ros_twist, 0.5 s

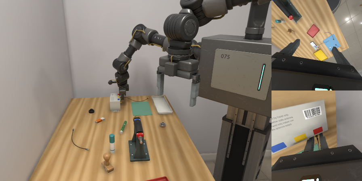R 50 -791 53, -28 -33 -90, -58 -69 43, 19. L 453 -73 386, 0 0 -100, 0 100 0, 110. Base. Camera 963 262 635, -66 -66 -36, -71 71 0

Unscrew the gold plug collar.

right_twist: {linear: {x: -0.005, y: -0.008, z: 0.000}, angular: {x: 1.03, y: -0.88, z: 0.00}}
right_gripper: {position: 0.013}
left_twist: {linear: {x: 0.000, y: 0.000, z: 0.000}, angular: {x: 0.00, y: 0.00, z: 0.00}}
left_gripper: {position: 0.110}
cmd_vel: {linear: {x: 0.000, y: 0.000}, angular: {z: 0.000}}
